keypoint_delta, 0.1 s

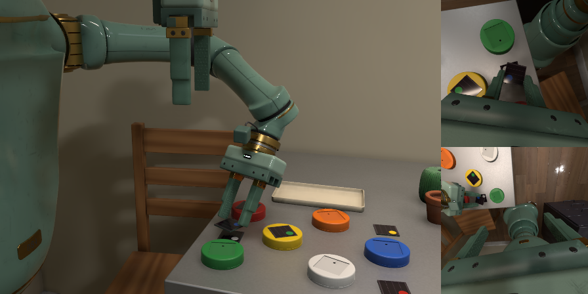R -35 71 541, 0 100 0, -15 0 -99, 110. L 26 323 709, -35 87 -35, -71 0 70, 39. Camera 357, 0 27 96, 100 0 0

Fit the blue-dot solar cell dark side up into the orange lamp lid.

R500500500500500500500500500 L512482511513499480506499502
